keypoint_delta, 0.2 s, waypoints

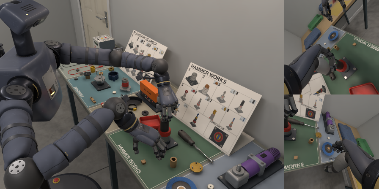R 9 652 663, 0 100 0, 100 0 -7, 68, tips 15 5 124, 21 88 125, 4 89 125, -12 88 122, -27 87 110. L 83 680 906, 0 100 0, -27 0 96, 23, tips 15 -27 124, 24 -63 125, 5 -67 125, -10 -42 56, -22 -41 52. Base. Camera 836, -1 53 85, 100 2 0

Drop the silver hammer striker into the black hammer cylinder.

R500500500504500500495500500t500500500i500500500m500501500r500500500l499504498 L500502500505500485497500514t503472489i497514495m500514495r500500500l501501501 B500500500
